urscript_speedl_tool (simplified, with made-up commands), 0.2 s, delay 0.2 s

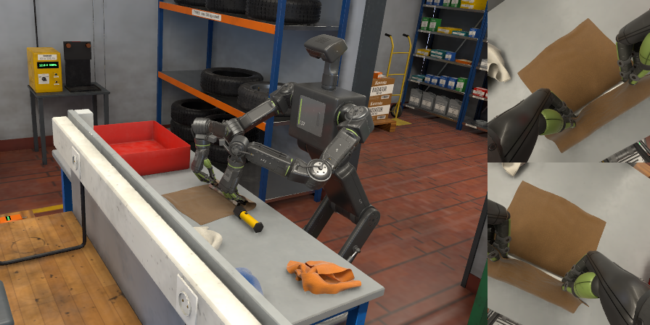R -67 770 1806, 60 78 17, -67 61 -43, 0, tips 14 42 125, 19 52 126, 4 50 126, -13 47 122, -27 49 109. L 28 771 1683, 42 78 47, 68 -61 41, 0, tips 14 -43 126, 21 -53 126, 4 -50 126, -13 -47 122, -28 -49 109. Base. Camera 1670, 3 36 93, 100 -8 0

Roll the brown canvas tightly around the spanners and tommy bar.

right: speedl(in_tool([0.001, 0.004, 0.003, 0.05, -0.01, 0.01]), a=5)
right: rq_move(254)
right: set_thumb([0.000, 0.000, 0.000])
right: set_index([0.000, 0.000, 0.000])
right: set_middle([0.000, 0.000, 0.000])
right: set_ring([0.000, 0.000, 0.000])
right: set_little([0.000, 0.000, 0.000])
left: speedl(in_tool([0.001, -0.006, -0.001, -0.04, -0.03, -0.02]), a=5)
left: rq_move(255)
left: set_thumb([0.000, 0.000, 0.000])
left: set_index([0.000, 0.000, 0.000])
left: set_middle([0.000, 0.000, 0.000])
left: set_ring([0.000, 0.000, 0.000])
left: set_little([0.000, 0.000, 0.000])
set_base([0.000, 0.000, 0.00])
